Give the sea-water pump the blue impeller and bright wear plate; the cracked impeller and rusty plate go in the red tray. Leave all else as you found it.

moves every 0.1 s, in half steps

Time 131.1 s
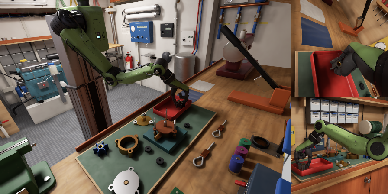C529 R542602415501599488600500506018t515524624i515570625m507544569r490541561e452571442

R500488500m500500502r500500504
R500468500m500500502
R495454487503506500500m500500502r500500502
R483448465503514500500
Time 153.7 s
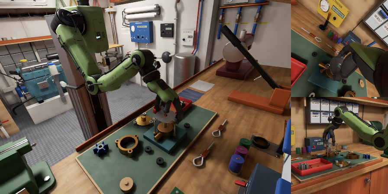C529 R518582362498600497572500431075t515502625i524585626m505599625r490543556e441567407

hold
R500502500
R500518500
R500536500
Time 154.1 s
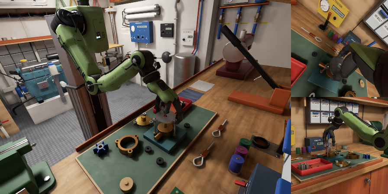C529 R518583362498600497572500431075t515502625i524585626m505599625r490543556e441568407

R499548501
R500548500501500499500
R500540500
R499528501
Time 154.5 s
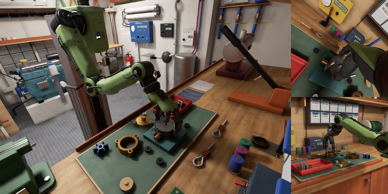C529 R518593362498600498572500431075t515502625i524585626m505599625r490543556e438570409

R499512501500500500500
hold
R500500500
hold
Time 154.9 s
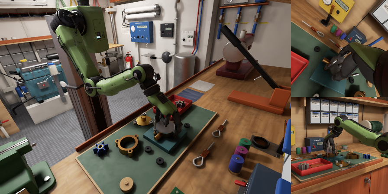C529 R518595362498600498572500431075t515502625i524585626m505599625r490543556e438570409

Rt502523499i498495500m501483499
Rt501508500i499498500m501494500
Rt500499500i500501500m500501500
Rt500498500i500502500m500502500
Rt500497500i500504500m500503500
Rt500497500i500505500m500503500
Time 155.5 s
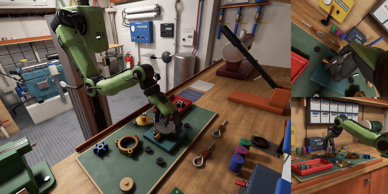C529 R518595362498600498572500431082t515499625i524588626m505602625r490543556e438570409

Rt500490499i499517499m501505500r500498504
Rt500490498i499516498r500499505
Ri500511498m501502500r500499505
Ri500502499r500499505
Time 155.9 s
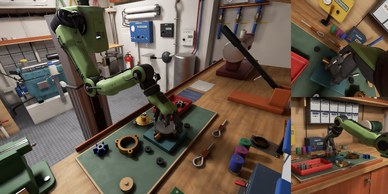C529 R518595362498600498572500431096t515489623i523604625m506607625r490542561e438570409

Rr500499505
hold
hold
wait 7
R500496500
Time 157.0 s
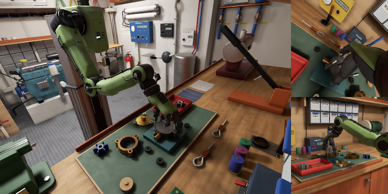C529 R518595362498600498572500431096t515488623i524606624m506607625r490541566e438570409

R500480500
R500460500
R500442500499500501500
R500434500
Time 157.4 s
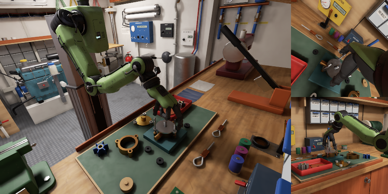C529 R517586362498600497572500431096t515488623i524606624m506607625r490541566e439569408

R501432501
R501440501
R500464500
R500488500
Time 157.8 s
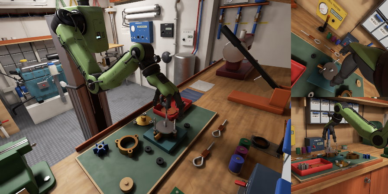C529 R517576362497600497572500431096t515488623i524606624m506607625r490541566e443565406

R500498500
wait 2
Rm500499500
Ri498500500m499485500
Ri495500500m499453485
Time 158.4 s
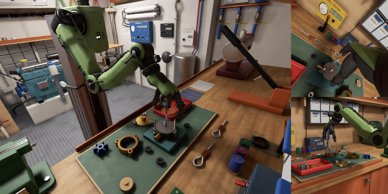C529 R518576362497600497572500431096t515488623i523606624m506602625r490541566e443565406

Ri493500500m500446465
Ri494500500m501461454
Rm502484467
hold
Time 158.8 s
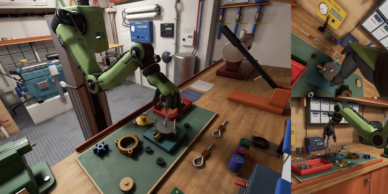C529 R518576362497600497572500431072t515488623i515606624m506544577r490541566e443565406

Rm500499495
hold
hold
R471500493499504504500t501513502i500488502
R438500485496510507500t501518502i500483502
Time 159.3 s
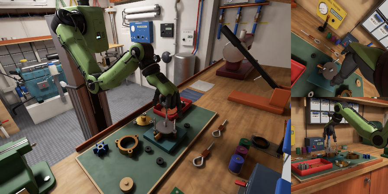C529 R516576361496600497572501430067t515491623i515602625m506544574r490541566e442565405

R414504479496516510500t500516501i500485501
R405508476496520510500t500512500i500489500
R404520475495520512500t500513500i500489500
R407532475495520512500t500513500i500489500
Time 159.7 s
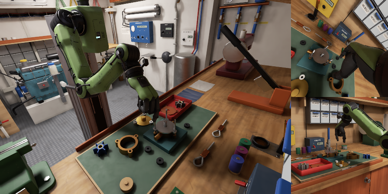C529 R497578356489599494562502421037t515511624i515583626m506544574r490541566e429569400

R408538476495520512500t500511500i500489500
R408540476493520510500t500501500i500497500
R407540475492520512500t501510498i501487498m500500498r500500498
R408540476492520512500t500503500i500497500m500499500r500499500
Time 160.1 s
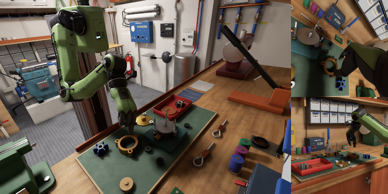C529 R480586352481598492551503414024t515519624i515574626m506544574r490541566e411571397

R410540477492520512500t500502500i500496500m500500501
R413540477492518509500t500512498i501488497m500500499r500500499
R423534481492516509500t499499500i499501500m500501500r500500501
R438526485493512507500r500500501
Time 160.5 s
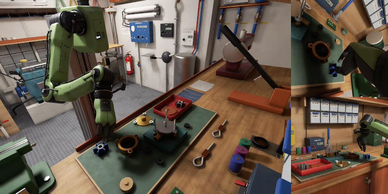C529 R459595347472596489537500407008t515530623i516563624m506544573r490540565e394569394

R466514490m500500501
R489504498499504501500
R500500500501502501500i500501500
hold
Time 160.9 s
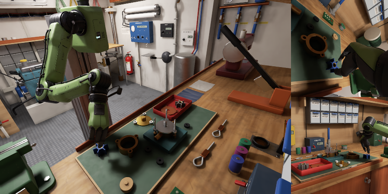C529 R454596346470595489534500406019t514523624i515570625m506544574r490540566e391568394

hold
hold
R499516499500500497500
R498532496501502496500
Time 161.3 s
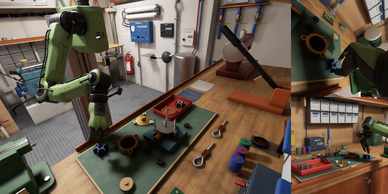C529 R454598345471595489534500406019t514523624i515570625m506544574r490540566e391568394

R497536497501502496500
R500528500501500496500
R501516501
hold
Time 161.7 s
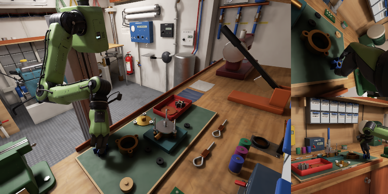C529 R454604345473596490534500406019t514523624i515570625m506544574r490540566e389569396

R500500500
hold
Rt501504500i500496500
Rt501505500i500495500
Ri500495500
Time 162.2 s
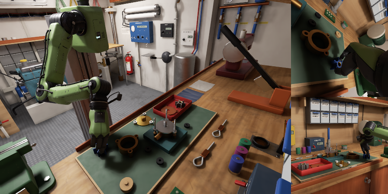C529 R454604345473596490534500406014t515526624i515567626m506544574r490540566e389569396

Rt500504500i500495500
Rt500504500i500499500
Rt500503499i500495498
Rt501510497i502487496m500500498r500501498
Rt502517495i503481494m500500497r500500497
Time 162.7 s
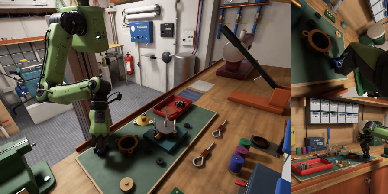C529 R454604345473596490534500406012t515527624i515565625m506544574r490540566e389569396

Rt502519494i503481494m500500497r500500497
Rt501513497i502488497m500500497r500500497
Rt501508498i501493498m500500497r500500497
Rm500500497r500500497
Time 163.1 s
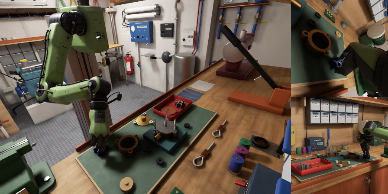C529 R454604345473596490534500406012t515528624i516565625m507544569r490540561e389569396

Rm500500497r500501497
R500496500m500500497r500501497
R501486501499500501500
R504470501m500500497r500501498
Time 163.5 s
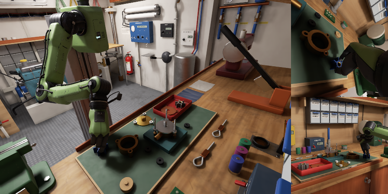C529 R454603345473596490534500406012t515527624i515565625m507544566r490541558e389569395

R522448506499498501500
R540430512500492500500
R565428518501480499500m500501499r500501499
R582438523501468499500
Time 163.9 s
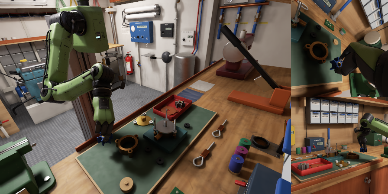C529 R462590347474596488540499408012t515527624i515565625m507544563r490543556e398569393

R592444527501462499500
R593444528501460499500
R593446528501460499500
R595448527501462499500
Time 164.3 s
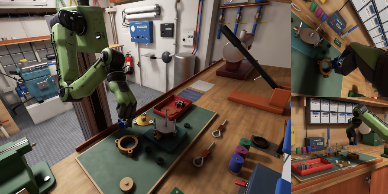C529 R481578352479596482564500423012t515527624i515565625m507545563r490543556e416570396

R595460527501462499500
R596472528500460500500
R595486529500460500500
R595496529497462500500t500509498i501491498
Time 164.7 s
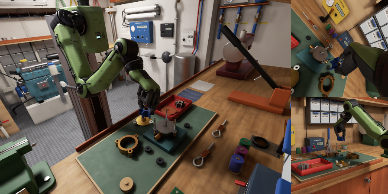C529 R501572357484596477583501444012t515527624i515565625m507545563r490543556e434568402

R585506526497468500500t501511497i502489497
R569514522497474500500t501513497i502487497
R539512514499486499500t501515496i502485496
R513504506t501517495i502483494
